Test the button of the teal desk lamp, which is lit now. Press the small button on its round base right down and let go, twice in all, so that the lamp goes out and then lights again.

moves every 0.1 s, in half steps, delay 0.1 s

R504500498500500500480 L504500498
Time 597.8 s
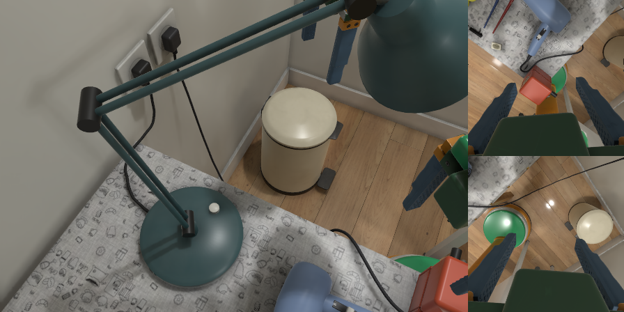C559 R528606350500600500470500596080e573565365 L549603282500600500471500596080e590563257

R492508497499500503500
R476520495496502506471
R456538488491502508500
R439554480488502514479
R432564468488500518500
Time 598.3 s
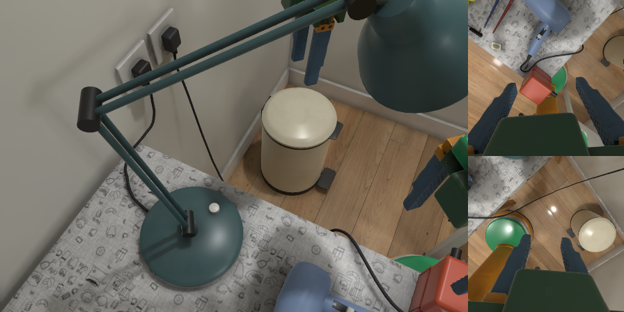C559 R521612348496600495471503596030e571567365 L549603282500600500471500596080e590563257

R435564458489500520480
R438562450489500520500
R441562447490498522500
R444562444490498524500
R446562440489498524500
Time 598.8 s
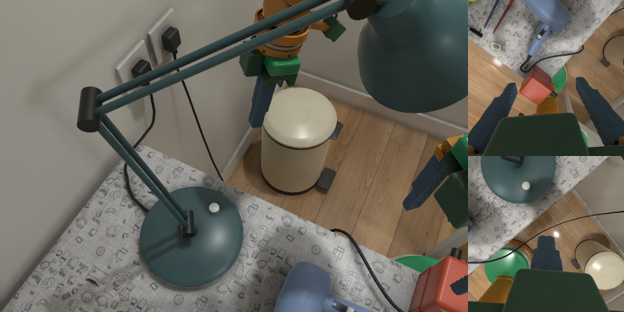C559 R503630337480597486470507595000e564573364 L549603282500600500471500596080e590563257

R448562439489498524500
R450562439489498526500
R455556441491496525500
R463548448492496523500
R472538460493496518500
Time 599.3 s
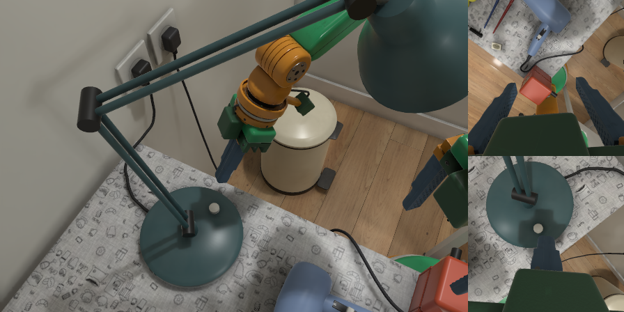C559 R489646321461589478466508594000e557579360 L549603282500600500471500596080e590563257

R481528471493498514500
R490516482495498509500
R498506490
R503500497499500503500
R504498498
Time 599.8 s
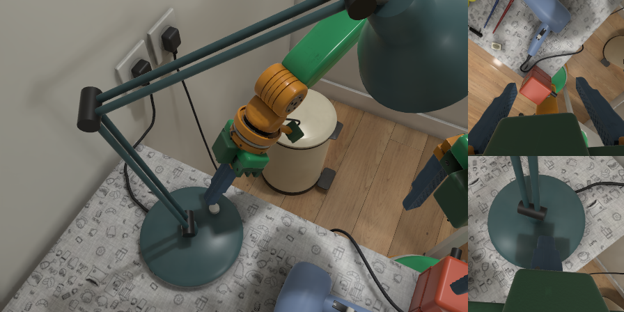C559 R485652316454585474464509593000e554582357 L549603282500600500471500596080e590563257

hold
hold
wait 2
R506498498
hold
hold
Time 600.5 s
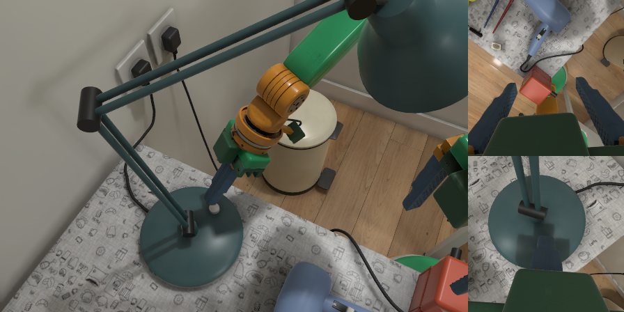C559 R486652316453585474464509593000e554582357 L549603282500600500471500596080e590563257

hold
R502502499
R501506497
R503508497
R503508497
R501508497
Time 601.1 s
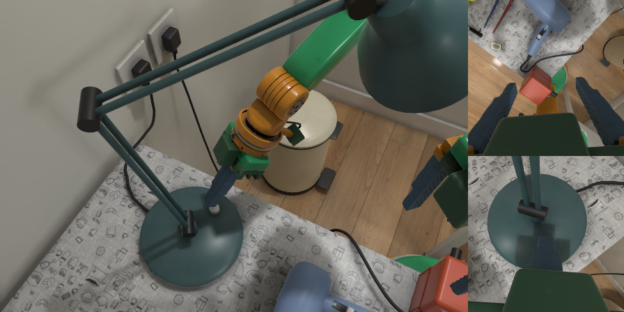C559 R485653316453585474464509593000e554582356 L549603282500600500471500596080e590563257

R501508497
R503510497
R502510499
R502508499
R501508497
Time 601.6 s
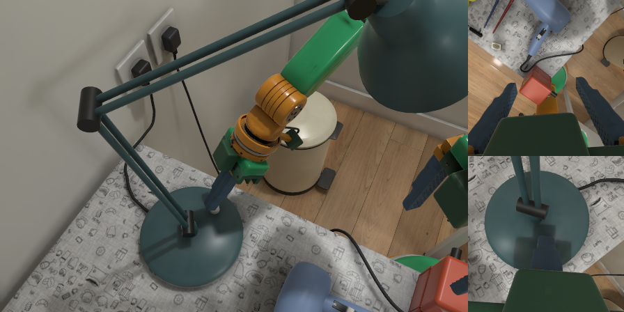C559 R485656315453585474464509593000e553584356 L549603282500600500471500596080e590563257

R501508497
R504508498
R504508498
R504510498
R502510499
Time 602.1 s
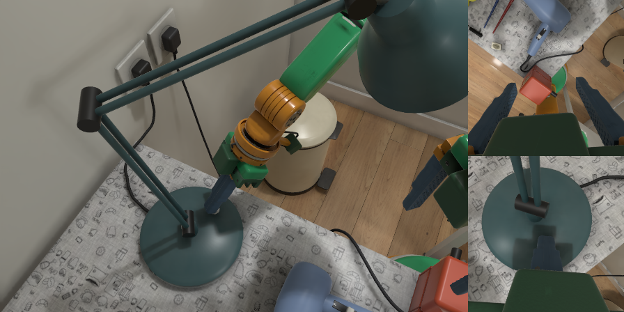C559 R485659315453585474464509593000e552585355 L549603282500600500471500596080e590563257

R504510498
R504510498
R504514498
R502500499
hold
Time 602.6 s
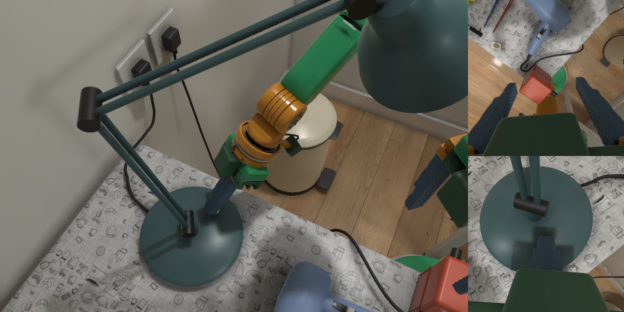C559 R485660315452584474464509593000e551585354 L549603282500600500471500596080e590563257

hold
hold
hold
hold
R504490498
R504480498
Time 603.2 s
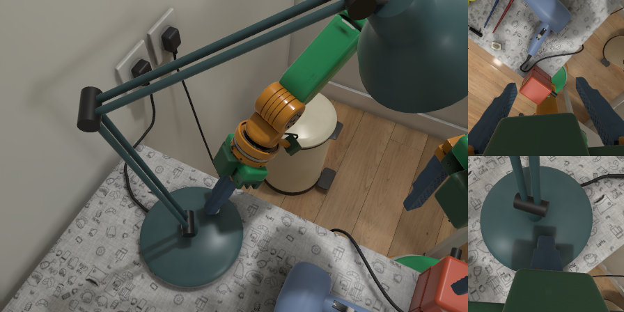C559 R485659315453585474464509593000e551585355 L549603282500600500471500596080e590563257

R504484498
hold
hold
hold
hold
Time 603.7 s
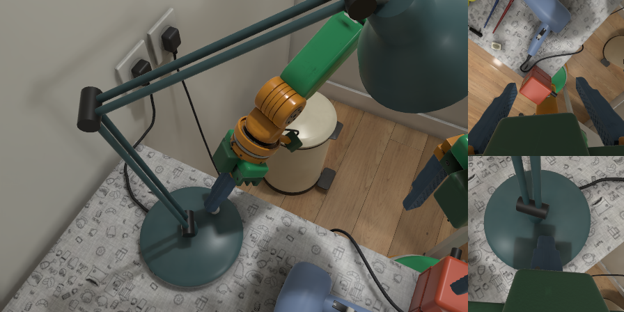C559 R485657315453585474464509593000e552584355 L549603282500600500471500596080e590563257

R502504499
R502508499
R504510498
R504510500
R504510500
R504512500
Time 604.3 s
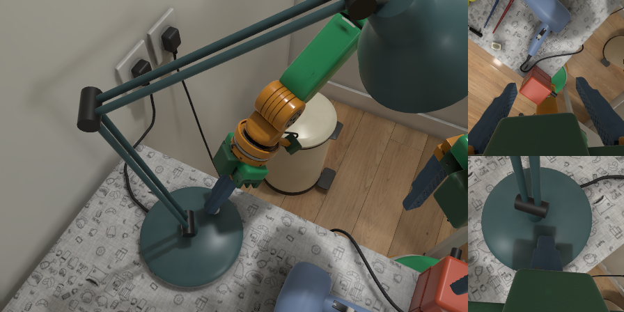C559 R485659315453585474464509593000e552585355 L549603282500600500471500596080e590563257

R504512498
R502500499500500500500
hold
hold
hold
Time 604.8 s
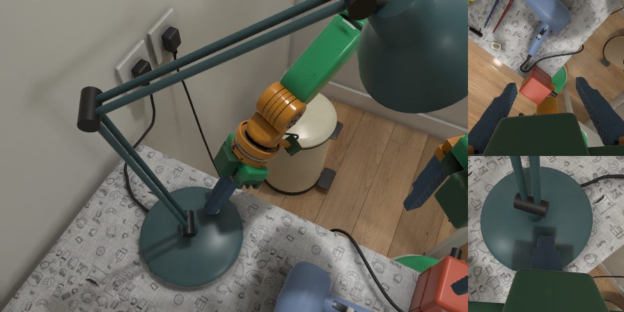C559 R485659315453584474464509593000e552585355 L549603282500600500471500596080e590563257

hold
hold
R504490498502500499500
R504480500
R504484498
hold
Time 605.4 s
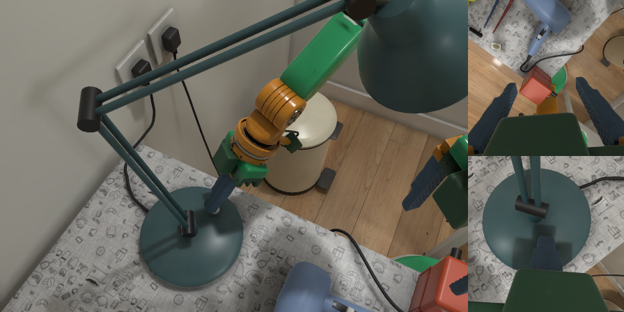C559 R485657315453585474464508593000e552584355 L549603282500600500471500596080e590563257

R504496498500500500500
hold
hold
R507480506
R515460515500500500516
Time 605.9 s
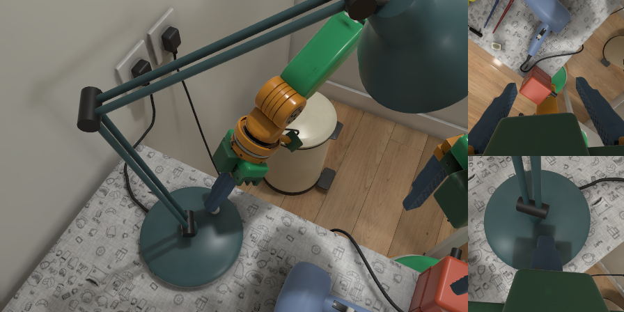C559 R485656315453585474464508593000e552584355 L549603282500600500471500596080e590563257

R532450530
R546450548500500500540
R557456563500500500536
R564464569499500498540
R562472565501500497528
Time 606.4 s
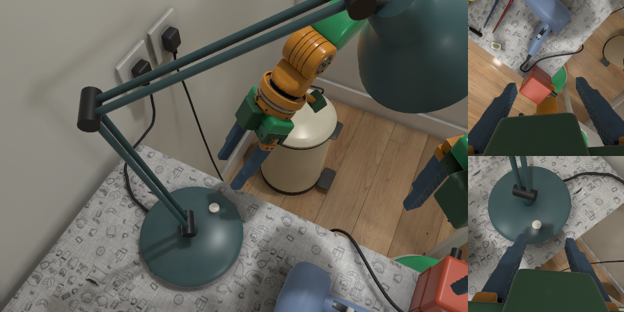C559 R495643327453584474464509593062e563579368 L549603282500600500471500596080e590563257

R555480557
R541488541
R530494524
R516498513
hold
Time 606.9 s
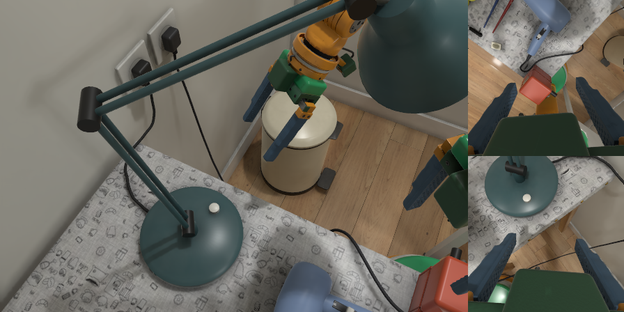C559 R506639339453584474464509593080e577586382 L549603282500600500471500596080e590563257

hold
hold
hold
hold
hold
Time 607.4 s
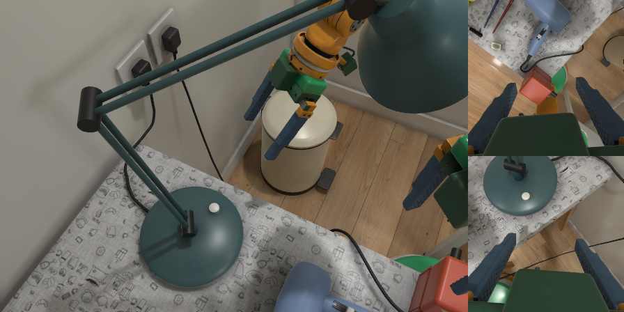C559 R506639340453585475464508593080e577586383 L549603282500600500471500596080e590563257

hold
hold
hold
hold
